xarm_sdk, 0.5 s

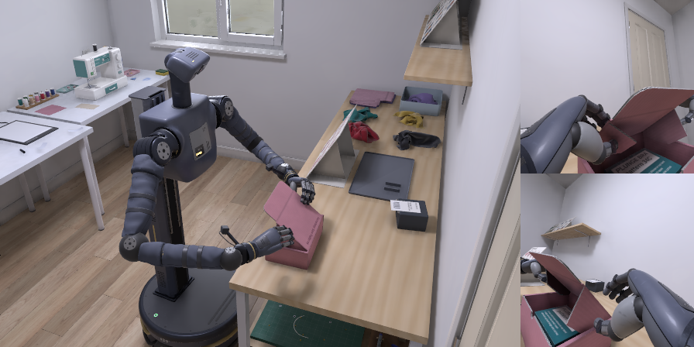R 533 -172 143, 15 80 -58, 62 38 69, 42, tips 15 18 124, 21 75 125, 4 75 125, -12 75 122, -27 76 109. L 513 72 143, 38 -80 -47, -72 6 -69, 17, tips 14 -27 124, 21 -60 123, 7 -58 126, -13 -57 122, -27 -57 109. Base. Camera 995 -1277 1085, -38 78 -50, 90 43 -1
right.set_servo_cartesian([532.6, -171.8, 143.5, 130.2, -26.3, 148.9])
right.set_gripper_position(370)
right.move_thumb(15.0, 18.2, 124.2)
right.move_index(21.1, 74.6, 125.1)
right.move_middle(4.3, 75.4, 125.3)
right.move_ring(-12.5, 74.8, 121.9)
right.move_little(-27.4, 76.4, 109.0)
left.set_servo_cartesian([513.3, 71.8, 142.6, -123.9, -33.3, -134.3])
left.set_gripper_position(152)
left.move_thumb(14.3, -26.7, 124.1)
left.move_index(21.0, -59.6, 123.2)
left.move_middle(7.3, -58.1, 126.4)
left.move_ring(-12.6, -57.1, 122.2)
left.move_little(-26.8, -57.1, 109.2)
base.move(0.0, 0.0, 0.0)

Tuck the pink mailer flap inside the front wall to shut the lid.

right.set_servo_cartesian([528.6, -188.3, 177.8, 164.5, -37.7, 131.4])
right.set_gripper_position(359)
right.move_thumb(14.9, 18.6, 124.3)
right.move_index(21.1, 74.6, 124.9)
right.move_middle(4.3, 74.5, 125.4)
right.move_ring(-12.4, 74.9, 121.9)
right.move_little(-27.9, 76.8, 109.6)
left.set_servo_cartesian([512.3, 71.1, 140.6, -126.0, -45.4, -130.0])
left.set_gripper_position(0)
left.move_thumb(17.0, -31.6, 123.4)
left.move_index(20.9, -55.7, 123.1)
left.move_middle(6.1, -53.4, 125.3)
left.move_ring(-11.6, -53.6, 121.3)
left.move_little(-26.9, -56.8, 109.3)
base.move(0.1, 0.0, 0.0)
